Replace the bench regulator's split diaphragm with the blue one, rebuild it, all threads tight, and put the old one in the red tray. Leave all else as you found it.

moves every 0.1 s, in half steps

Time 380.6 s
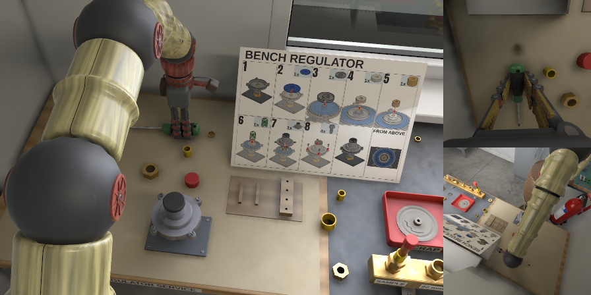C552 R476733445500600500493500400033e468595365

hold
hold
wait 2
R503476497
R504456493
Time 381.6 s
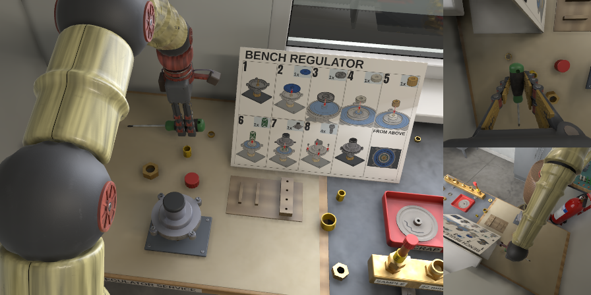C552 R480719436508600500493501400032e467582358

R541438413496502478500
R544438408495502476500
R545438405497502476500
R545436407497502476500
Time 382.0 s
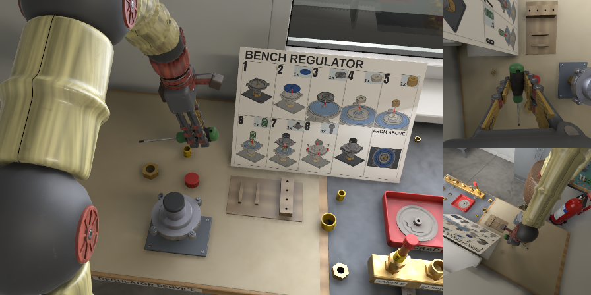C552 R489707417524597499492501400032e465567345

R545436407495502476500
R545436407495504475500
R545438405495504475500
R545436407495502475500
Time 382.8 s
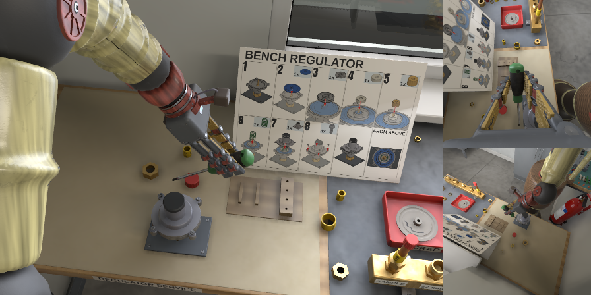C552 R507683380554584495490501401032e462547316

R541444419496502478500
R535452429496504480500
R527470444497504484500
R521490458499502488500
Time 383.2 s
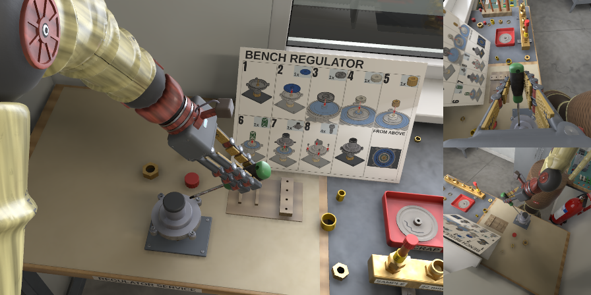C552 R513675367563577493489501401032e461543304

R515518473498500492500
R508538485
R502546493499500498500
R499540496
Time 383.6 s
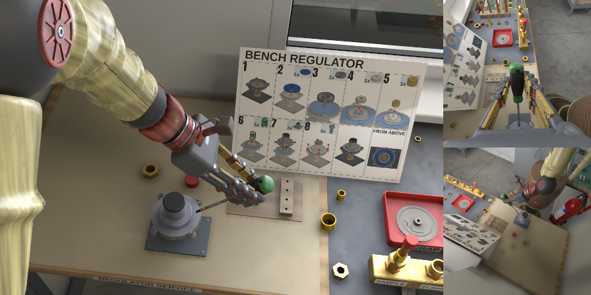C552 R514683365566575493489500401032e462546307

R493526498
R487512500500500500500
R489502499
R493498498501500502500
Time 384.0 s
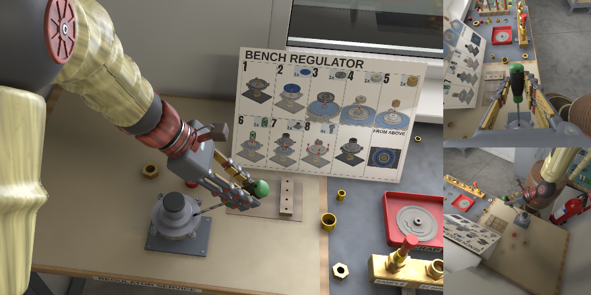C552 R513686365566575492488500401032e461548310

R496494499500500506500
R487488500502500512500
R477478501502500522500
R469472501504500528500
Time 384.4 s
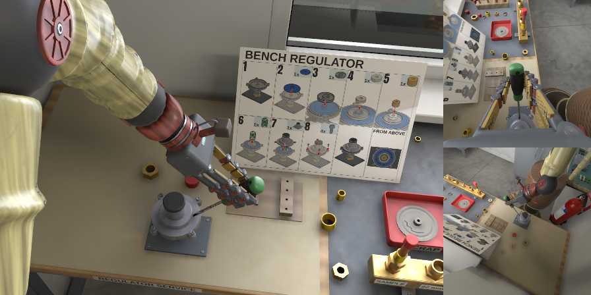C552 R510683365558581493488500401033e462545307

R463470501503500532500
R459470502504498534500
R457474502504498534500
R457476504504500534500
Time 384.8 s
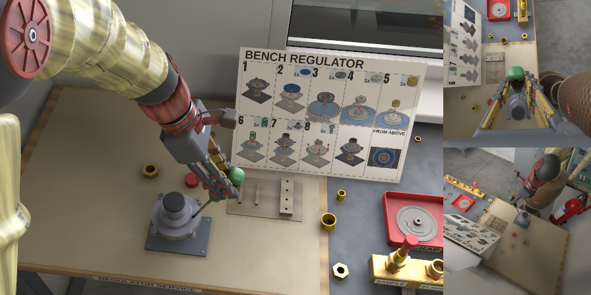C552 R502678366538592496489500401031e463539298

R456478507504502534500
R456482507504500534500
R456486505506500534500
R459490502505500532500
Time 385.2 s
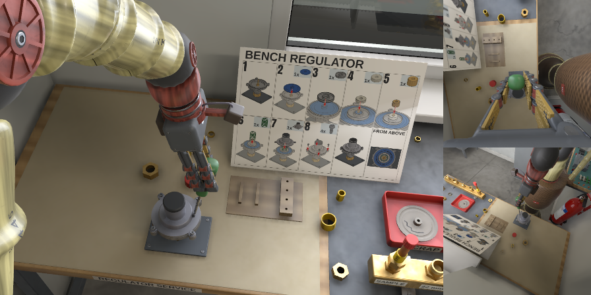C552 R493674367516599498488500401031e464535294

R465494500504500528500
R471496500505500524500
R480496502503500518500
R487498500501500512500
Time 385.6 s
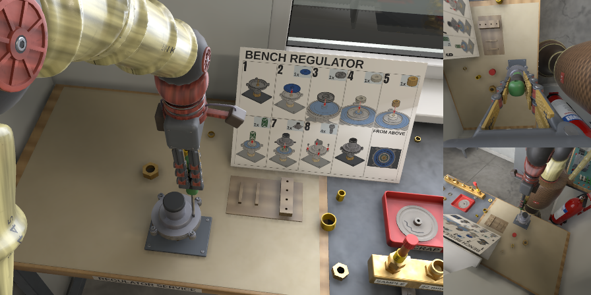C552 R487674368502600499489500401031e465535293

hold
hold
hold
R499498498501500502490
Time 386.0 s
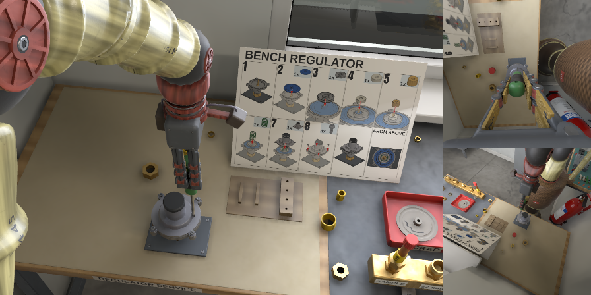C552 R487674368500600500489500401031e465535293

R499498498
hold
hold
hold
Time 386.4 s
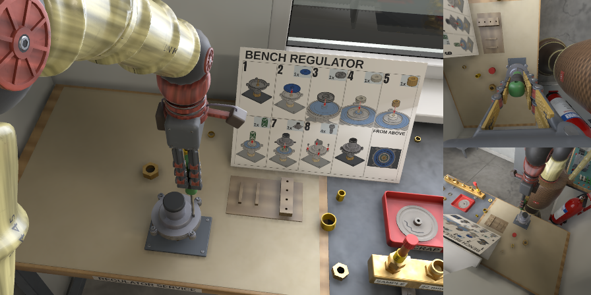C552 R487674368500600500489500401031e465535293

hold
R501498498
hold
R503498497
hold
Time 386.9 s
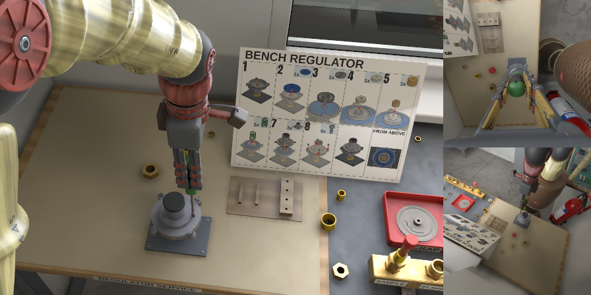C552 R487674368500600500489500401031e465535293

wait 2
R501500498
R501502498
R501504498
R501496498
hold
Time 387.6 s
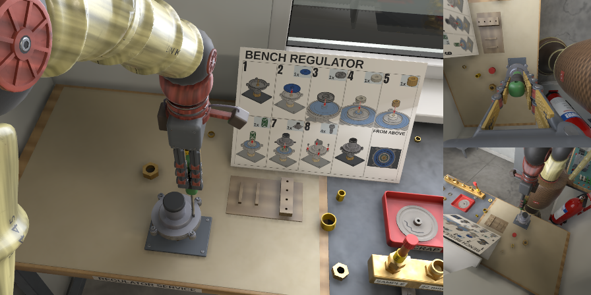C552 R487674368499600500489500401031e465535293

hold
hold
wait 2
R501484498
R503474497502500499500
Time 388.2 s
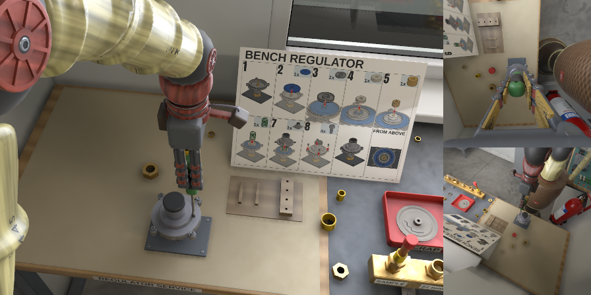C552 R488673368500600500489500401031e465535293

R503474497
R503486497500494500500
R511494507500462500500
R518496520500426500500
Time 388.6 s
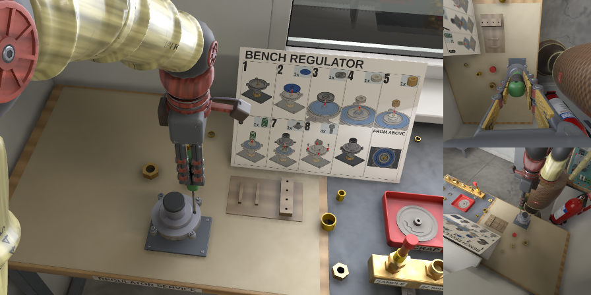C552 R489670368500600500499500400031e465534291

R512496534499404498500
R497496540501400498500
R486496538502400499500
R483494526502408499500
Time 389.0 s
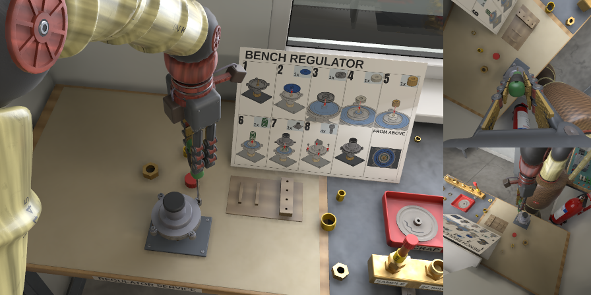C552 R489670376500600500563500422031e466535297

R489494512502440499500
R494496502
R499496498501496502500
R501498498
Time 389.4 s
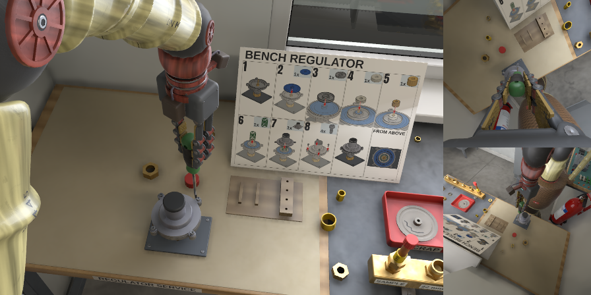C552 R487670378500600500581500441031e466536298

hold
hold
hold
hold
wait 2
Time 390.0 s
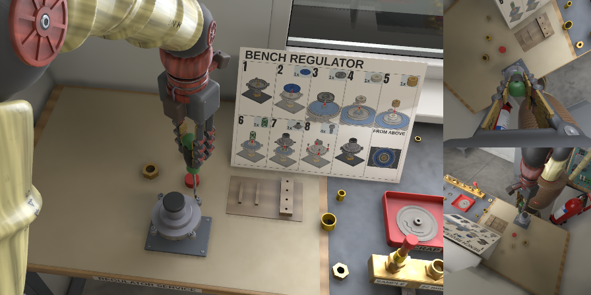C552 R487670378500600500581500441031e466536298

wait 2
R505502503
R508506506
R506508505
R502504501
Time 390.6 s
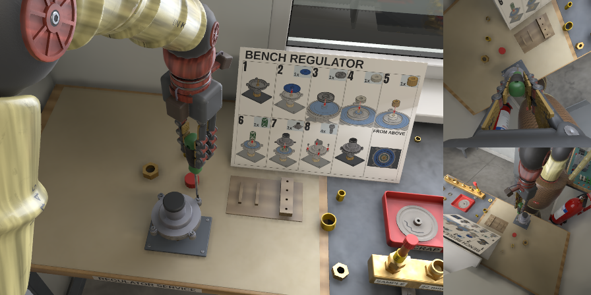C552 R488671379500600500581500441031e467536300

R501504498
R501504496
hold
R499500498
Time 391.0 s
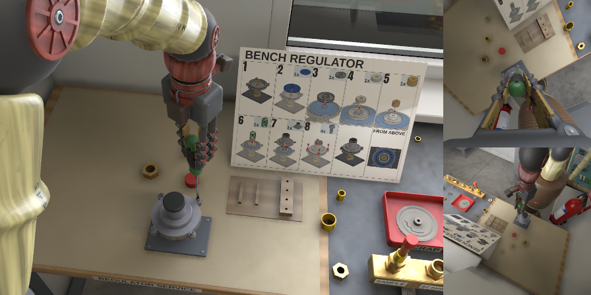C552 R489673379500600500581500441031e467537301

hold
hold
R501500498500548500500
R503502497500594500500
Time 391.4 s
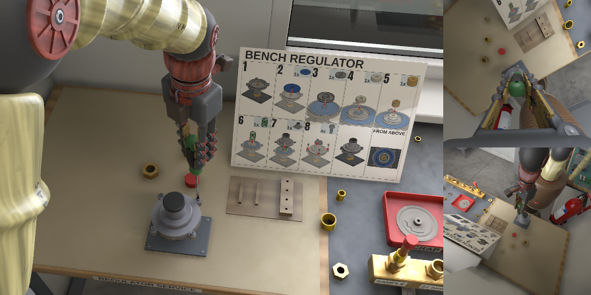C552 R489673379500600500574500433031e467537301

R505502496500620500500
R505500496500622500500
R505500496500622500500
R503500495500620500500
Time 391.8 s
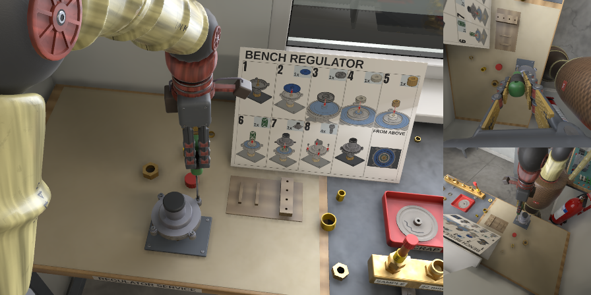C552 R489673379500600500498500400031e467537301

R503500495500620500500
R502500493500622500500
R502500493500622500500
R500500494502622499500
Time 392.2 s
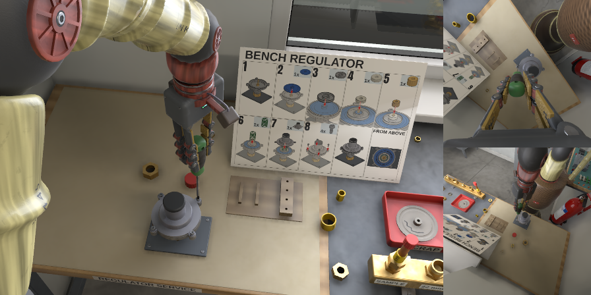C552 R490673378500600500423500436031e467537301

R500500494502622499500
R500500494500622500500
R499500496500622500500
R499500496500622500500
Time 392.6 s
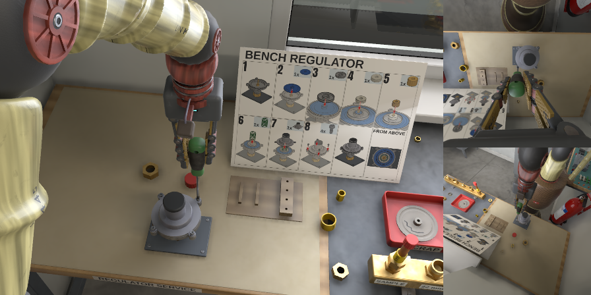C552 R489673377500600500401500516031e467537300

R497500497502620499500
R497500497502620499500
R497500497502622499500
R498500499500622500500
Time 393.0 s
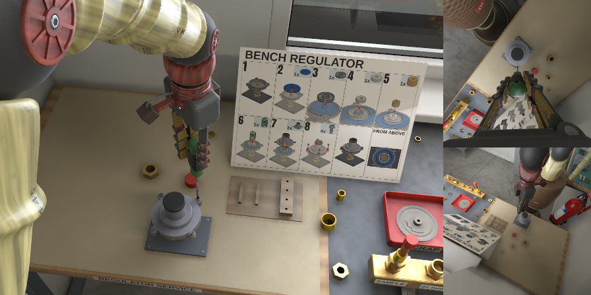C552 R488673377500600500448500585031e467537300

R498500501500622500500
R498500501500622500500
R500500500500622500500
R500500500500620500500
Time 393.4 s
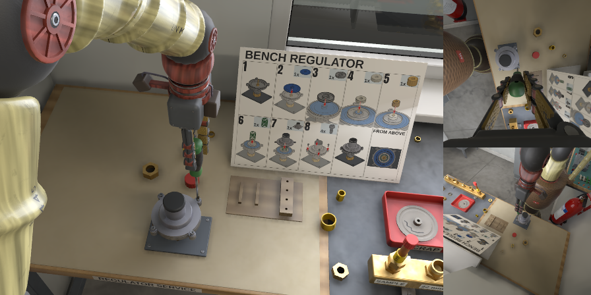C552 R488673378500600500531500595031e466537300

R500500500500620500500
R500500500500622500500
R502500501500622500500
R502498501500614500500
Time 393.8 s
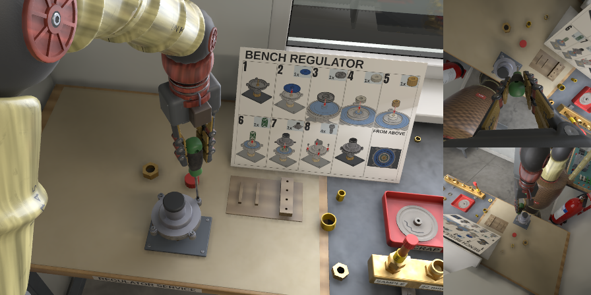C552 R488673378500600500592500539031e467537300

R502494499500574500500
R501492498499522498500
R501490496499456498500
R498492494499404498500
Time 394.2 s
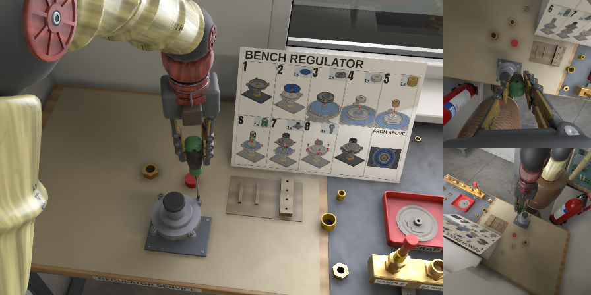C552 R488672379500600500598500520031e466537300

R498496494500380500500
R500498494500376500500
R502496493500376500500
R502496493500374500500
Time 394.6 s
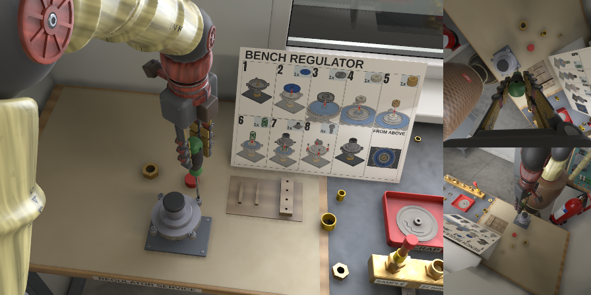C552 R488672378500600500548500588031e466536299

R503496495500374500500
R505498494500374500500
R505496496500374500500
R505496496500374500500
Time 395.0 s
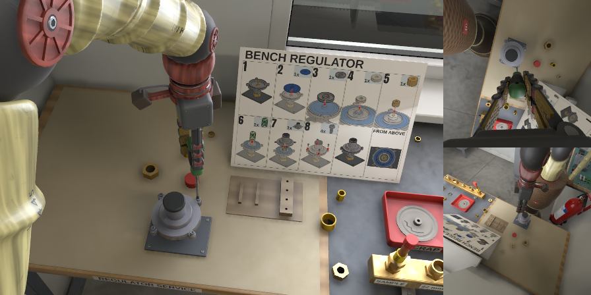C552 R488672377500600500462500593030e466536299

R504496499501374498500
R504498499501374498500
R504496499499374498500
R504496501500374500500
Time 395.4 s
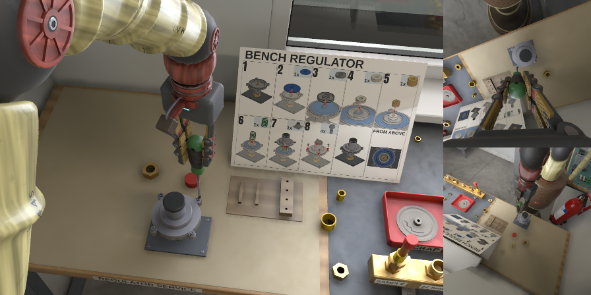C552 R489672377500600500404500529030e466536299

R505496503500374500500
R502498501500374500500
R501500502501374498500
R501502502501374498500
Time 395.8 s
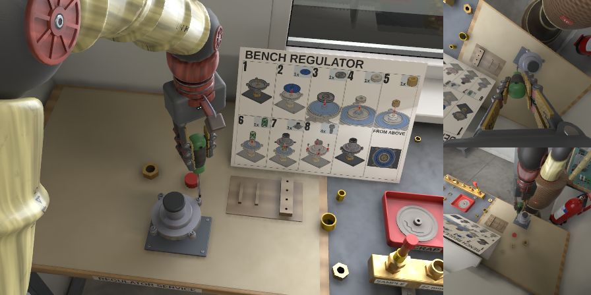C552 R490672378500600500418500443030e467537300

R498502501499374498500
R498500501500374500500
R498498501500376500500
R498498501500384500500
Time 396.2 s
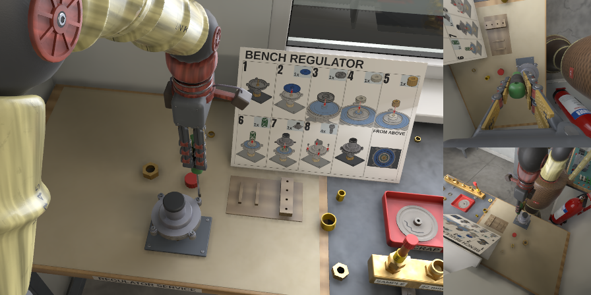C552 R489673379500600500492500400030e467537301

R498498499500424500500
R499496498502468499500
R499496498
R501496498500500500500
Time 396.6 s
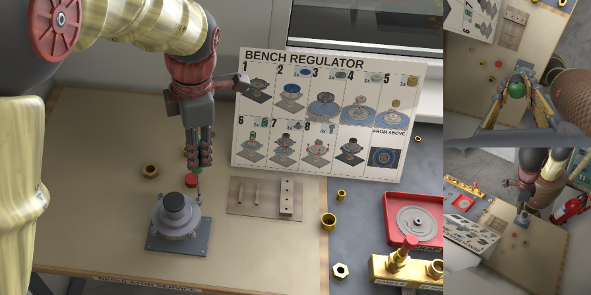C552 R489673379500600501526500403030e467537301

hold
hold
R501498498500548500500
R503500495501598502500
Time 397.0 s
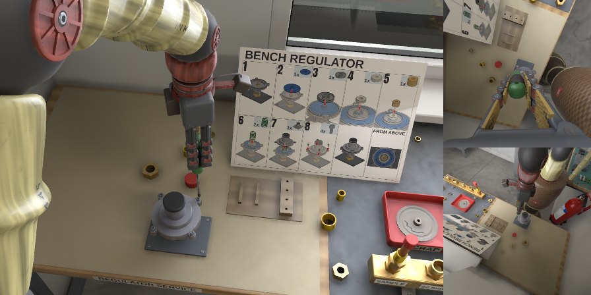C552 R489673379500600500515500401030e467537301

R502500493501624502500
R502500493500626500500
R502500493498626501500
R500500494498626501500
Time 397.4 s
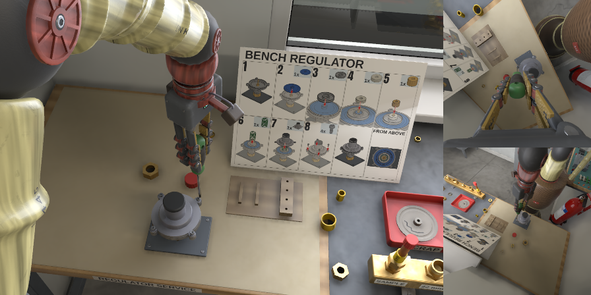C552 R490673378500600501433501426030e467537300

R500500494498626501500
R500500492498624501500
R500500492501626502500
R498498492501626502500
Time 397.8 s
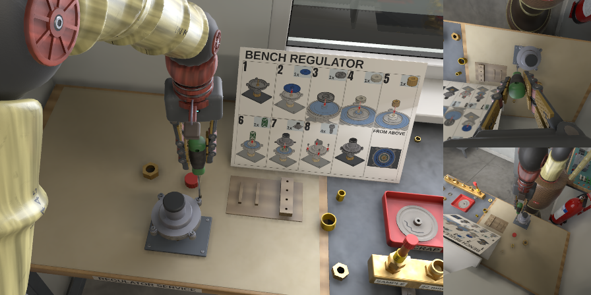C552 R490674378500600501400500505031e467537300

R496498495499626502500
R494496495499626502500
R495498497499626502500
R495496497499626504500
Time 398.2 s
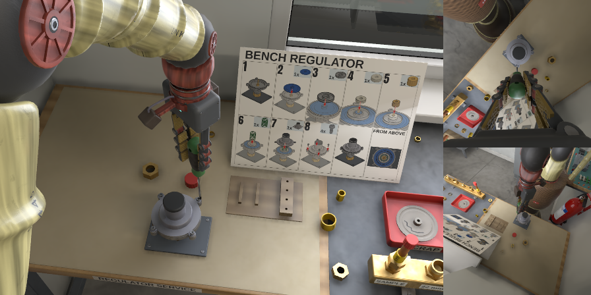C552 R489674377502600501441500581030e466537299

R496496499499626504500
R496496499499626504500
R496498501501626504500
R497498503503626503500
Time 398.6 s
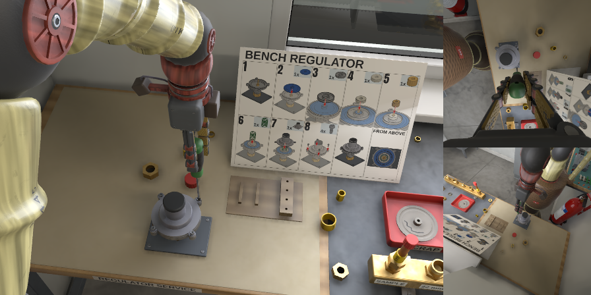C552 R488674377501600499526501597030e466537300

R497498503503626503500
R499496504502626501500
R499496504502626501500
R501496504502618501500
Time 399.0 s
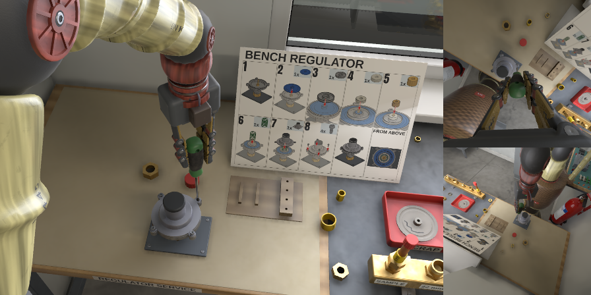C552 R488674378501600499592500540031e466537301

R501492502504576501500
R500488500504522501500
R499488498502456501500
R498494494502406501500
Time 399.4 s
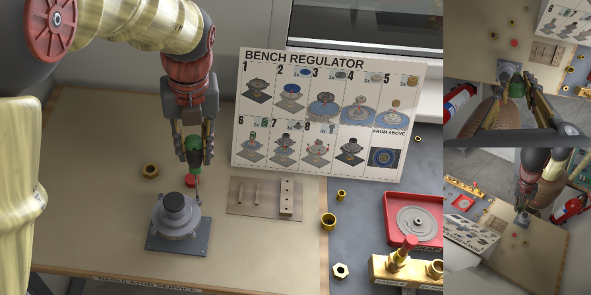C552 R488673379501600500598499520031e466537300

R500498492500380500500
R500496492500374500500
R500496494500374500500
R503496495500374500500
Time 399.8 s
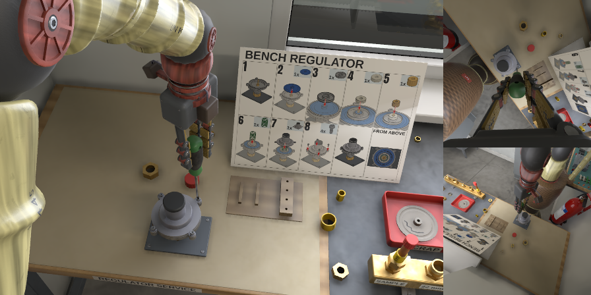C552 R488673378500600500548500588030e466537299

R505498494499374498500
R505496494499374498500
R503496495500374500500
R503496497500374500500
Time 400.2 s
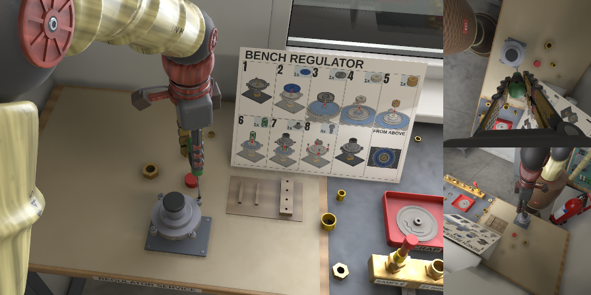C552 R488673377500600500462500592030e466537299

R506496498502374499500
R506498500501374498500
R504496501499376498500
R502496501499374498500
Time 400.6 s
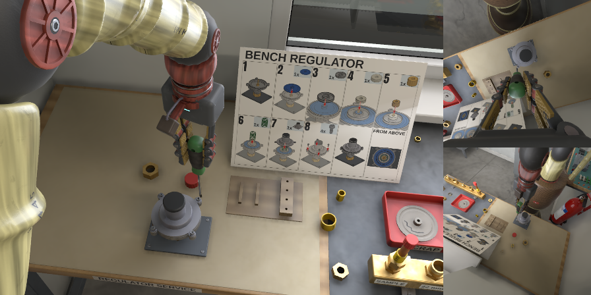C552 R489673377500600500404500529030e467537299

R502496501500374500500
R502498499500374500500
R502500499500374500500
R501502502501374498500
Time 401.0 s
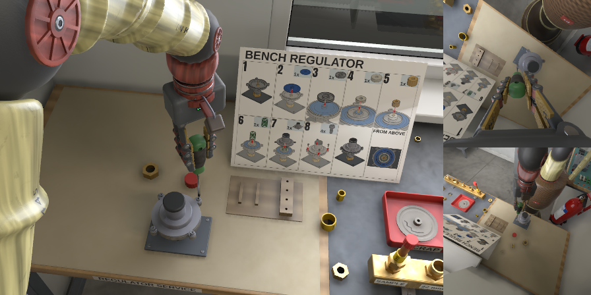C552 R490673378500600500418500443030e467537300

R501502502501374498500
R499500502502374499500
R498500501500374500500
R496500501500384500500
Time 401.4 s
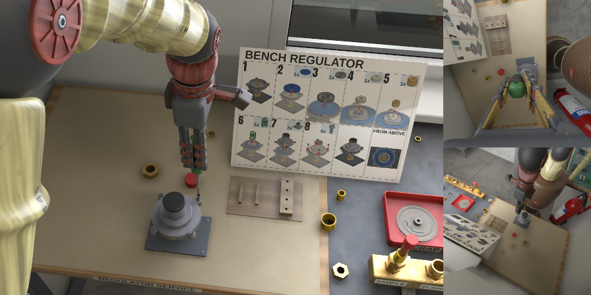C552 R490673379500600500492500400030e467537301

R498500499500424500500
R498500499
hold
R499500496501500502500
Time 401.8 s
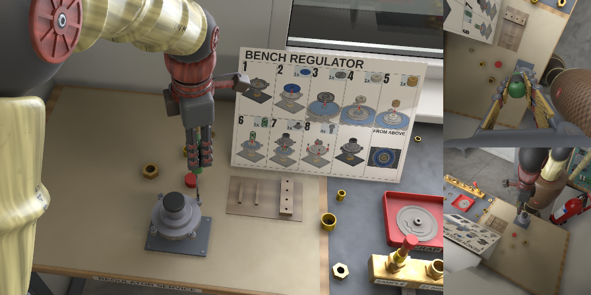C552 R489673379501600500526500403030e467537301

hold
hold
R501500496501550502500
R501500496501600502500
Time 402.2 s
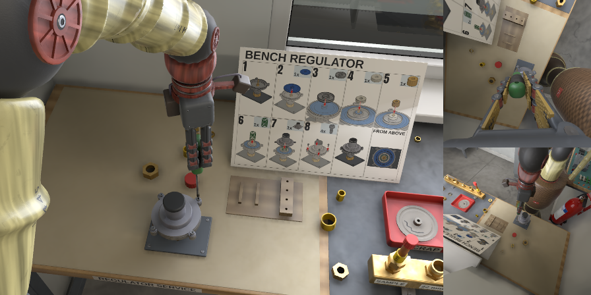C552 R489673379501600500516500401030e467537301

R503500495501626502500
R503500495501628502500
R502500493501630502500
R502500493500628500500
